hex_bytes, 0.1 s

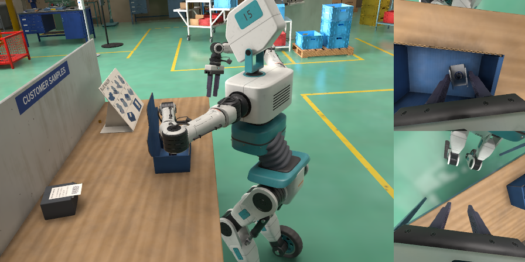R 46 663 1855, -15 97 -20, -59 -25 -77, 52. L -157 802 1364, 0 100 0, 25 0 -97, 58. Base. Camera 820, -3 43 90, 100 6 0

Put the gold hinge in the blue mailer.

8008008008008008009757EF8176E780180081D8B3800800800
